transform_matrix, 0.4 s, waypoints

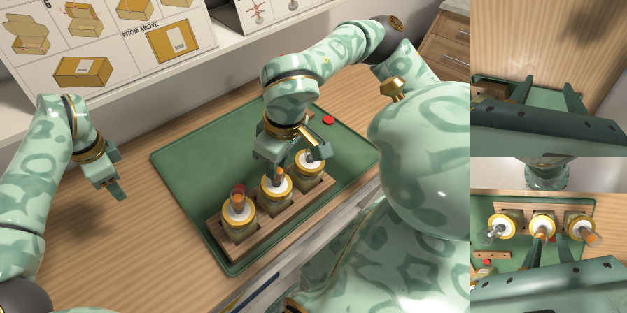R 339 23 227, 0 0 -100, -25 97 0, 29. L 551 319 180, 0 1 -100, 100 -1 0, 60. Base. Camera 135 260 662, 51 -34 -79, -59 -80 -4
right matrix: -0.967 -0.254 -0.004 0.339 -0.254 0.967 0.001 0.023 0.003 0.002 -1.000 0.227; gripper: 0.029
left matrix: 0.006 1.000 0.002 0.551 1.000 -0.006 0.010 0.319 0.010 0.001 -1.000 0.180; gripper: 0.060
base: 0.000 0.000 0.000

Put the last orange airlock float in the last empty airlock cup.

right matrix: -0.941 -0.330 0.074 0.415 -0.328 0.944 0.031 -0.106 -0.080 0.004 -0.997 0.220
left matrix: 0.006 1.000 0.001 0.551 1.000 -0.006 0.011 0.319 0.011 0.001 -1.000 0.180
